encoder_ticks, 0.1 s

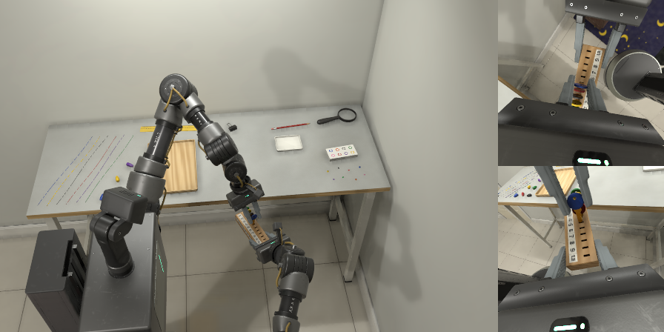R joints 79 -3 -73 78 -57 19 -121, 440 225 114, -36 77 -53, 91 42 0, 50. L joints -28 131 38 137 -45 12 -74, 426 277 166, 27 -26 -93, -90 -42 -14, 23. Torso joints 599. Camera 328 -728 1519, 6 67 -74, 100 -9 -1
2949,2009,1222,2933,1396,2261,667,50,1729,3537,2485,3611,1531,2188,1208,23,599

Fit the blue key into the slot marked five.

2947,2010,1223,2934,1397,2262,666,40,1725,3537,2484,3612,1533,2183,1207,1,599
